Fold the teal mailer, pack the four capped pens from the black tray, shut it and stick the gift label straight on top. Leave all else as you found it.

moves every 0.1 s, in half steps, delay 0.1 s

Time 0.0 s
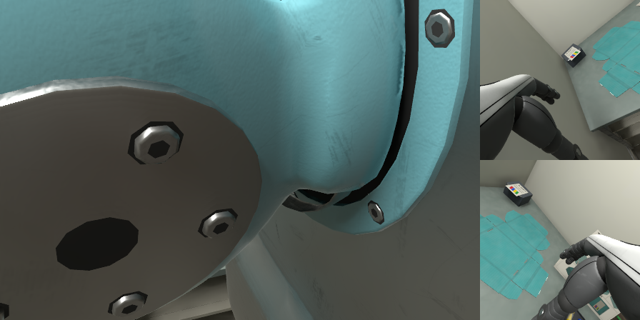C542 R524632413500600500458500591096t515488623i521606624m504606625e595584351 L416634355500600500542500409096t515512623i521394624m504394625e437569262

hold
B500495495
B500482484
B500466471
B500455461
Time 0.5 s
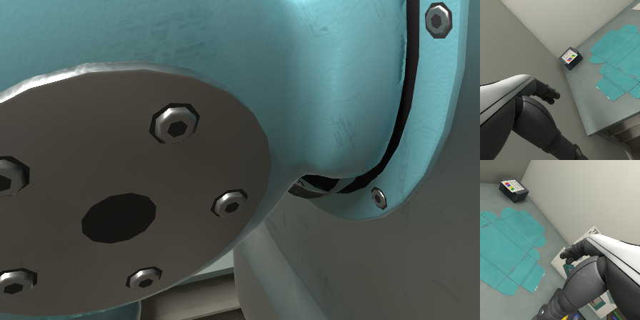C542 R535632417501600500463500593096t515488623i521606624m504606625e604584351 L424634363501600500537500407096t515512623i521394624m504394625e442569271

B500452458
B500458463
B500470474
B499487488
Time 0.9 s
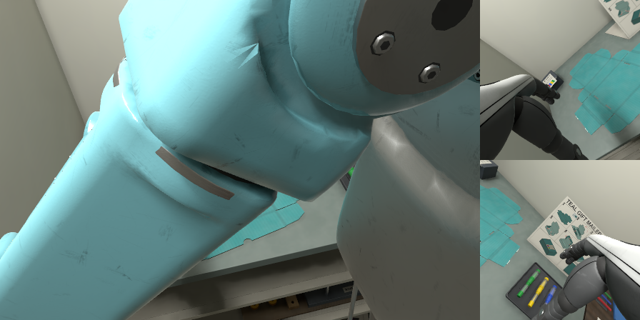C542 R568632425499600500473500596096t515488623i521606624m504606625e628584352 L453633384499600500527500404096t515512623i521394624m504394625e457569289

hold
hold
hold
hold
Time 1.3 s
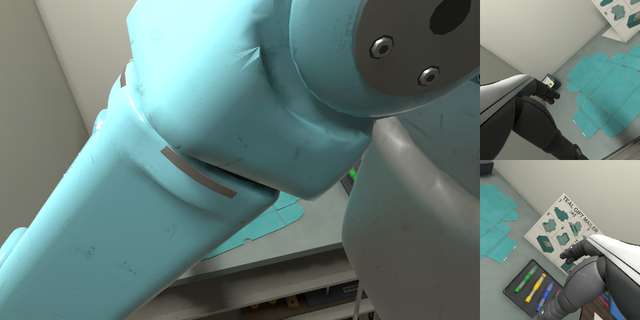C542 R567632424500600500473500596096t515488623i521606624m504606625e628584351 L451634384500600500526500404096t515512623i521394624m504394625e457569289

hold
hold
hold
hold
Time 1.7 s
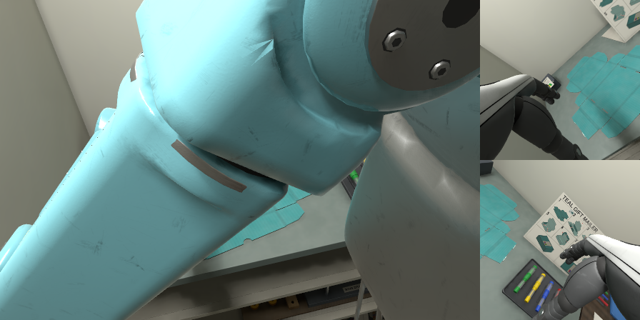C542 R568632425500600500474500596096t515488623i521606624m504606625e628584351 L452634384500600500526500404096t515512623i521394624m504394625e458569289

hold
hold
R500502500 L500502500
R500510500e495512495 L500510500e502512500
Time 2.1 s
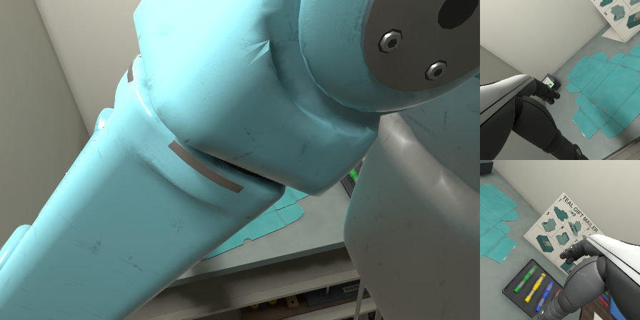C542 R568632425500600500474500596096t515488623i521606624m504606625e628584351 L452634384500600500526500404096t515512623i521394624m504394625e458569290

R498520500e491526491 L500522500e504526499
R500534500e490540489 L500534500e504538499
R500542500e490546489 L500542500e504544499
R502552500e490548489 L500552500e506550501
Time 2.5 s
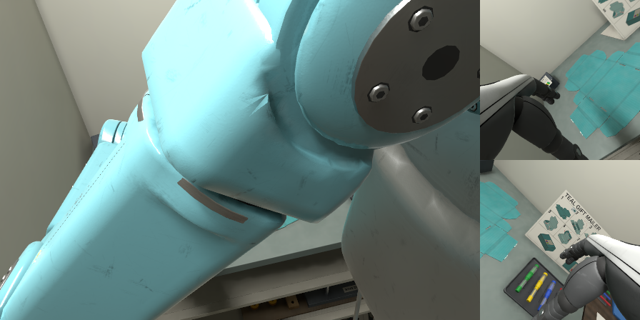C542 R568639425500600500474500596096t515488623i521606624m504606625e626591349 L452640384500600500526500404096t515512623i521394624m504394625e458576290

R500554500e491546491 L500554500e506550501
R500550500e493546493 L500548500e504546499
R500544500e495544495 L500542500e502544500
R500542500e495544495 L500542500e502544500
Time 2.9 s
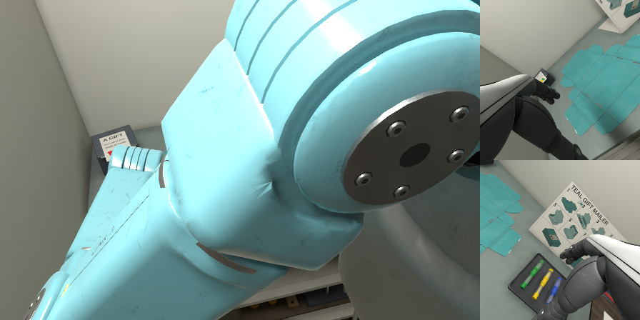C542 R568649425500600500474500596096t515488623i521606624m504606625e624601348 L452651384500600500526500404096t515512623i521394624m504394625e459586290

R500542500e495544495 L500544500e502544500
R500540500e495544497 L500542500e502544500
R500540500e495544497 L500540500e502544500
R500542500e495544495 L500542500e502544500
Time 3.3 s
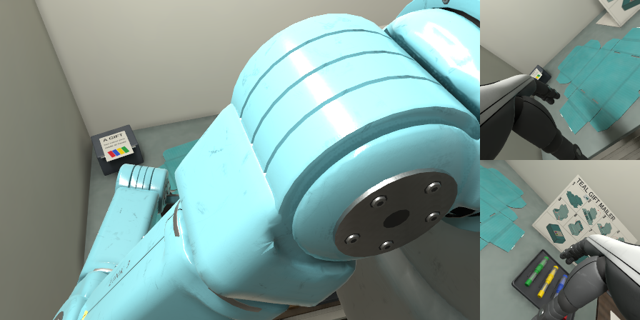C542 R568658425500600500474500596096t515488623i521606624m504606625e623610347 L452660384500600500526500404096t515512623i521394624m504394625e460596290

R500544500e495544495 L500542500e500544500
R500542500e495544497 L500542500e500544498
R500542500e495544497 L500542500e500544498
R500542500e495544495 L500542500e502544500
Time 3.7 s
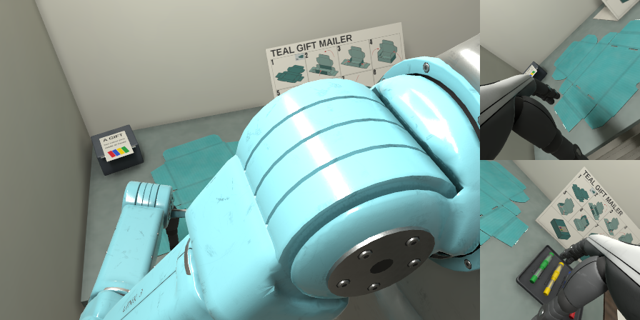C542 R568667425500600500474500596096t515488623i521606624m504606625e622620346 L452669384500600500526500404096t515512623i521394624m504394625e460605290

R500542500e493544495 L500542500e502544500
R500540500e493544495 L500540500e502544500
R500538500e493544495 L500538500e500542498
R500530500e493544495 L500530500e497540496
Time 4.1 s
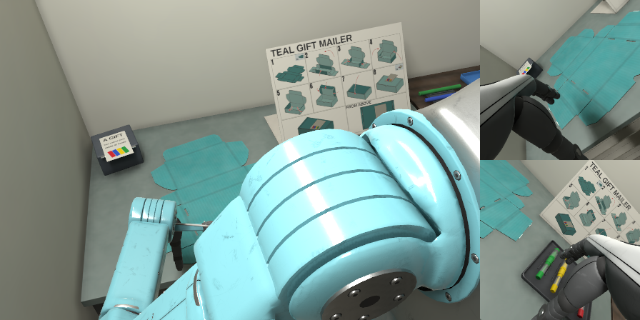C542 R568676425500600500474500596096t515488623i521606624m504606625e621629345 L452678384500600500526500404096t515512623i521394624m504394625e460614289

R500518500e493532495 L500518500e497528496
Re493514497 L500506500e500512498
R500500500
hold
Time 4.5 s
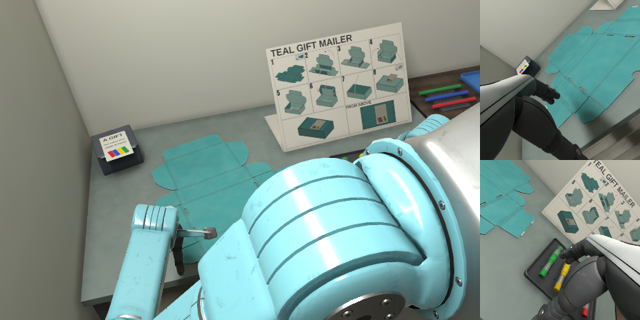C542 R568678425500600500474500596096t515488623i521606624m504606625e620633344 L452680384500600500526500404096t515512623i521394624m504394625e460618289

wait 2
L500500500
R500500500
Re500510500 Le498506498
Re500518502 Le493512497
Re500522502 L500500500e491516497
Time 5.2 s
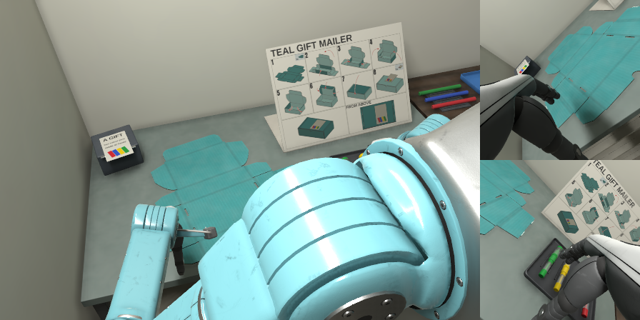C542 R568678425500600500474500596096t515488623i521606624m504606625e620635344 L452680384500600500526500404096t515512623i521394624m504394625e459619289

R500498500e500522502 Le491516497
Re499526504 L500498500e491518497
Re499530506 Le489522496
Re499534506 Le487524496
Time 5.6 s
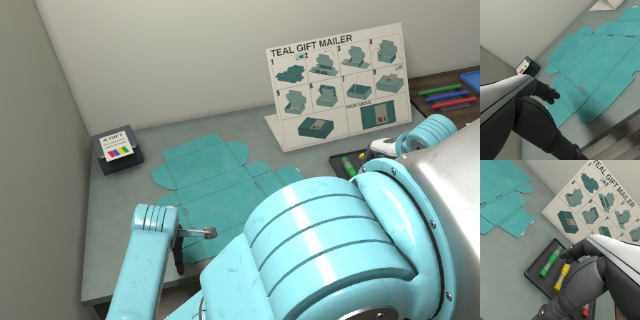C542 R568678425500600500474500596096t515488623i521606624m504606625e620640345 L452679384500600500526500404096t515512623i521394624m504394625e458623288

Re497536509 Le486524498
Re495538509 Le486526498
Re496540511 Le486528498
Re496540513 Le484528500
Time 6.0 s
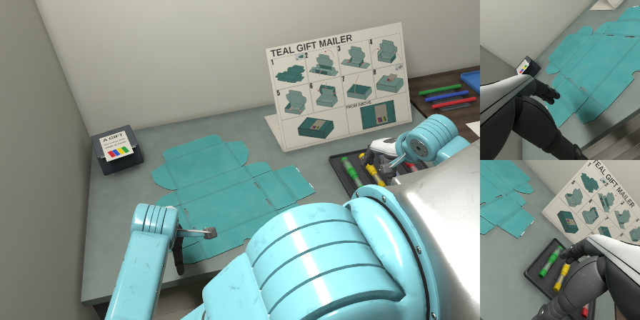C542 R568678425500600500474500596096t515488623i521606624m504606625e619648347 L452680384500600500526500404096t515512623i521394624m504394625e455629288

R500498500e494540513 Le484528500
Re492540513 Le484528500
Re492540515 Le484528502
Re493540517 Le484528502
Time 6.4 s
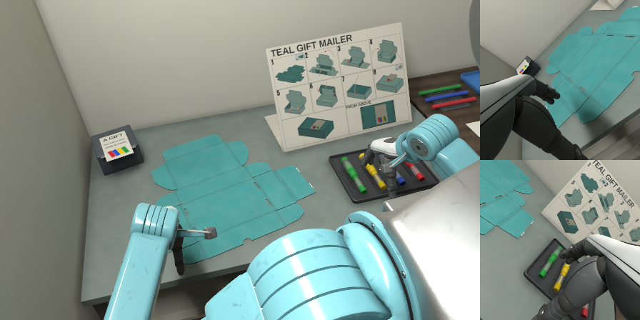C542 R568678425500600500474500596096t515488623i521606624m504606625e618657350 L452679384500600500526500404096t515512623i521394624m504394625e451635288

Re491540518 Le484526502
Re489538518 Le484526504
Re489538520 Le484526504
Re489538522 Le484526504
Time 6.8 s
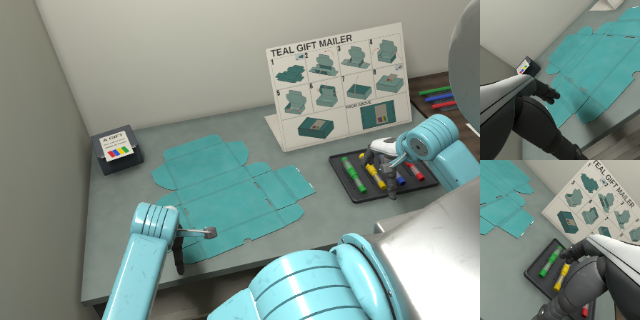C542 R568678425500600500474500596096t515488623i521606624m504606625e615665353 L452679384500600500526500404096t515512623i521394624m504394625e448640289

R500502500e489538522 Le485526506
Re487536522 Le485526506
Re487532522 L500500500e487524506
Re489526520 Le489518506
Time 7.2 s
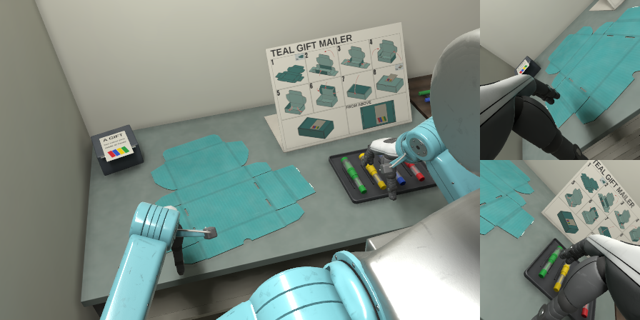C542 R568678425500600500474500596096t515488623i521606624m504606625e613673358 L452679384500600500526500404096t515512623i521394624m504394625e445646290

R500502500e492520515 L500502500e493514505
Re494516511 Le495512505
Re493514509 Le494510503
L498502500
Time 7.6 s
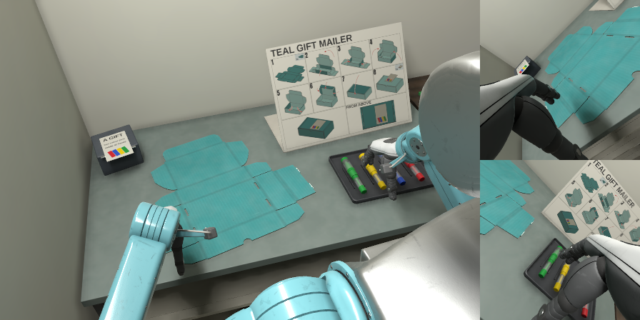C542 R568678425500600500474500596096t515488623i521606624m504606625e611677361 L452679384500600500526500404096t515512623i521394624m504394625e443648291

hold
hold
hold
hold
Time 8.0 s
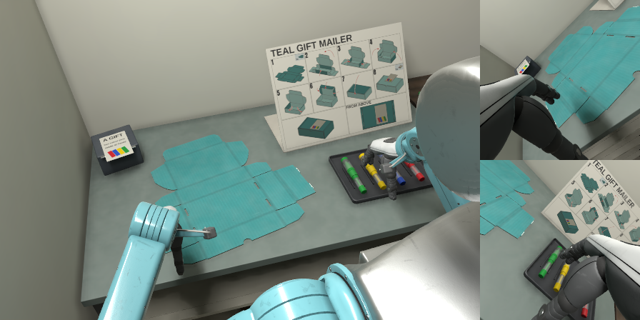C542 R568678425500600500474500596096t515488623i521606624m504606625e611677361 L452680384500600500526500404096t515512623i521394624m504394625e443648291

hold
hold
R478506503503486504500t500503501i500497501m500497500e512502512 L489504524504506499500t500497501i500503501m500503500
R457510509507472507500t500508501i500492501m500491500e525500520 L477508550508510501500t500492501i500508501m500509500
R449512512507464507500t500512501i500489501m500488500e532496525 L471510563510514500500t500488501i500511501m500512500
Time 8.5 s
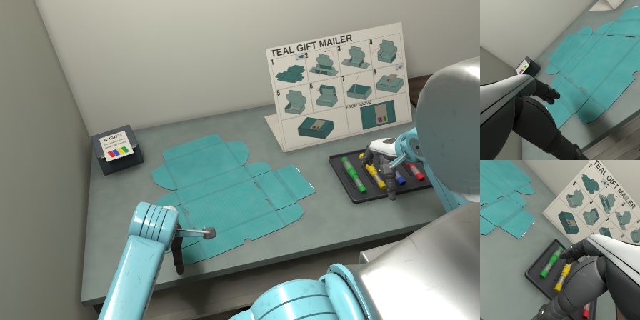C542 R565679425498600501467498594096t515490624i521604625m504604625e614677363 L451680387500600502524502403096t515510624i521396625m504396625e443650294

R449510510507464509500t500512500i500488500m500488500e533490527 L471510563512514500500t500488500i500512500m500512500
R451510508507464509500t500511500i500489500m500488500e533488527 L473510561512514502500t500489500i500511500m500512500
R449510510507464509500t500512500i500489500m500488500e531484530 L473510563512512502500t500488500i500511500m500512500
R449510510507464509500t500513500i500489500m500488500e527482532 L473508563512512500500t500487500i500511500m500512500
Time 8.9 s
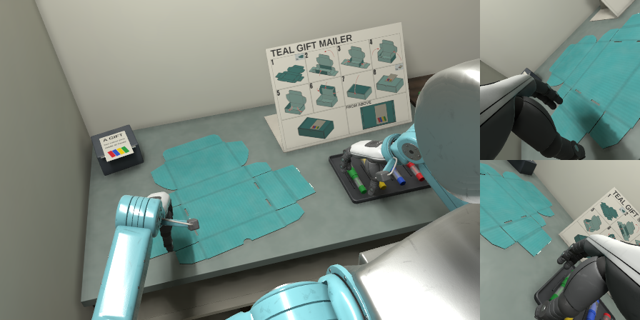C542 R554681427492600506444491582068t515505624i521588626m504588625e620674369 L444682401500600510514510401068t515495624i521412626m504412625e445652303

R449512510507464509500t500512500i500489500m500488500e523480533 L471510561512514500500t500488500i500511500m500512500
R449512510507464509500t500504500i500498500m500499500e520478535 L471510561510514502500t500496500i500502500m500501500
R449510512507464509500t501515498i500490499m500495499e516474536 L471508563510512502500t501485498i500510499m500505499
R451510512505464509500t500501500i500497500m500497500e503478530 L473508563512512500500t500499500i500503500m500503500
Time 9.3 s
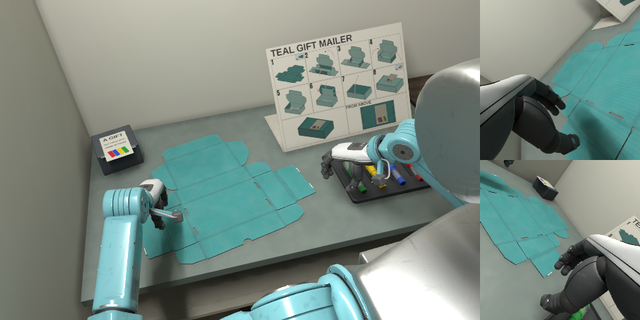C542 R543683429485599508426484565047t515517624i521578626m504578625e624669377 L438684414501598517504517402046t515483624i521422626m504422625e447653314

R449510510505464509500t500505499i500494499m500496499e489482524 L473510561512514500500t500495499i500506499
R449512508507464509500t499496500i500501500m500499500e483482523 L471512559512514502500t499504500i500499500
R449512510507464509500t500498500e486474528 L471512559512514502500
R453514509507464509500e487470532 L476518552510512500500t500503501
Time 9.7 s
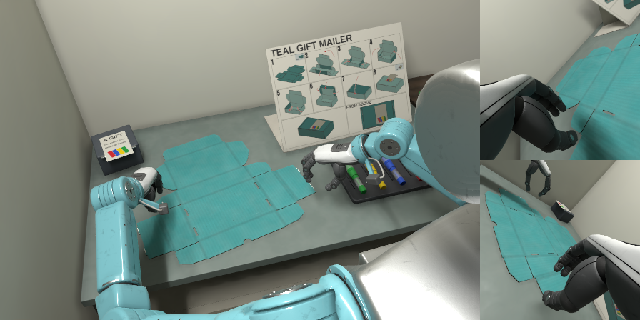C542 R532686431477597507412476542038t515521624i521573625m504574625e621665382 L432686427503597526494526404038t515479624i521427625m504426625e450652326

R459516510507466509500e482474527 L480524543508510501500
R465524509505472507500e478484515 L486532528506506501500
R473532506505480505500 L491534518
R482544503503490504500 L495536509500500502500
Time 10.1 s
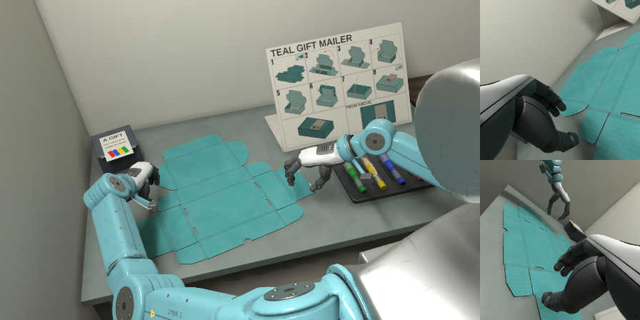C542 R523690433471595506407470521040t515520624i521574625m504575625e617661386 L429691436505595530488531406040t515481625i521426625m504426625e454650336

R488546502 L499534504
R496532501 L500522500
hold
R500502500 L500502500
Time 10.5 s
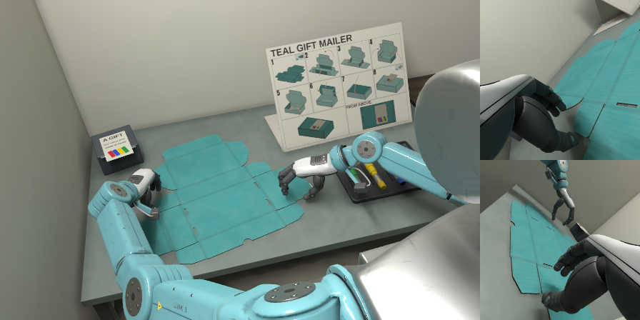C542 R521697434469595506407469518040t515520624i521574625m504575625e615662385 L428697437504595530488531406040t515481625i521426625m504426625e456650338

hold
hold
R498508500 L498508500
R494522501 L496522501
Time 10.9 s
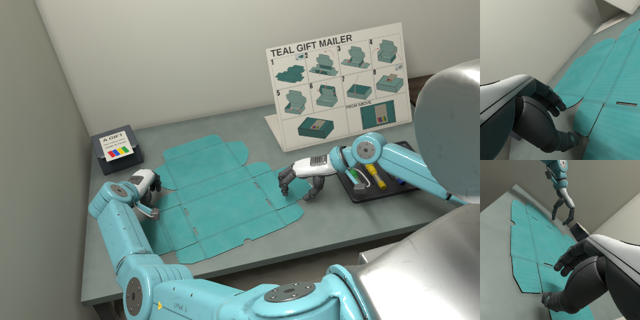C542 R521697434469595506407469518040t515520624i521574625m504575625e614662385 L428697437504595530488531406040t515481625i521426625m504426625e456650339

R490530502 L500530498
R490526503 L504524497
R490518502 L508518497
R490518502 L512518498
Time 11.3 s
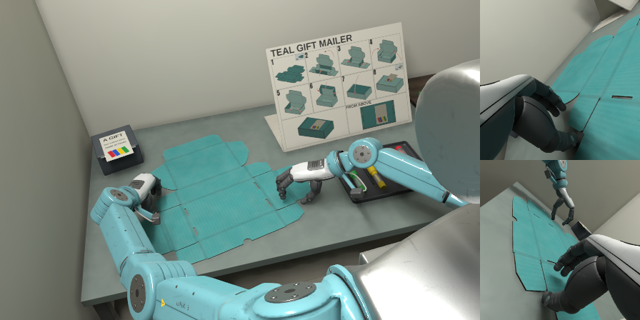C542 R519701434469595506407468518039t516520624i521574625m504575625e611662385 L428701436504595531488531406039t514480624i521426625m504426625e457650340

R488514500500498498500t499498501 L514514500
R488512498 L516514498
R489512496 L516512496t505503500
R493510497t500498501 L512510496t505504500
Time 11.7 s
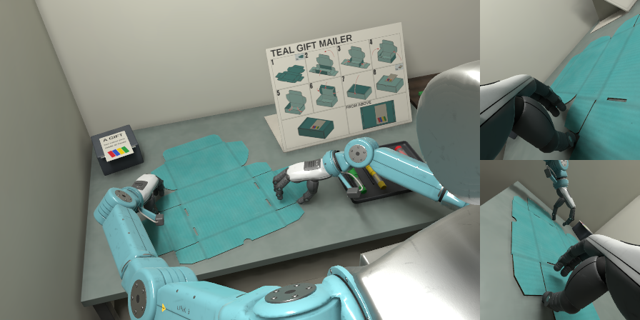C542 R517701434470595506406470517039t515520624i521574625m504575625e609661385 L431701436503595531488531406037t512478624i521426625m504426625e457652337

L506510497t506506501
Rt501498501
Lt505507501
Rt502499501 Lt505507501
hold
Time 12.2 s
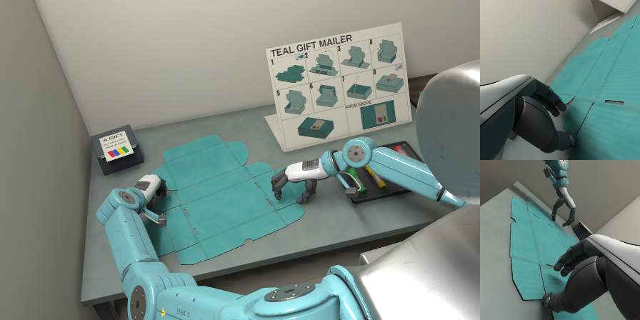C542 R517701434470595506406470517041t514519625i521574625m504575625e609661385 L431701436503595531488531406037t515478624i521426625m504426625e457653337

R500512498 Lt504508501
R504508497t502499500 L501504496
R507506495 L501500494t504509502
R512504484t503499500 L506500489
R516502471500504502500t503497500 L514502486500504500500
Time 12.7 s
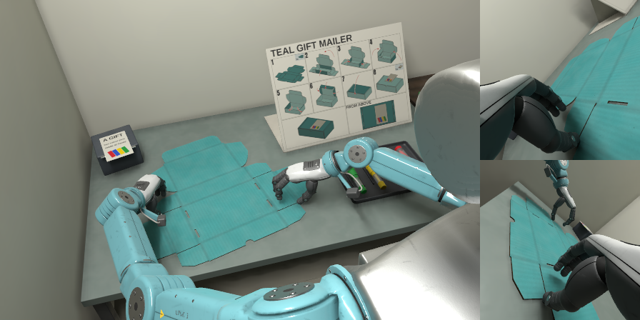C542 R518701433470595506406470517039t515521625i521574625m504575625e611662384 L432700435504595530488531406042t517483625i521426625m504426625e456654335

R522502456500508502500 L523504478500508500500t501503500
R526502445500510500500 L530506473500510500500
R532504434498512500500 L536506468500512498500t500501500
R537504426498514500500t500498500 L541504465500514498500t500501500
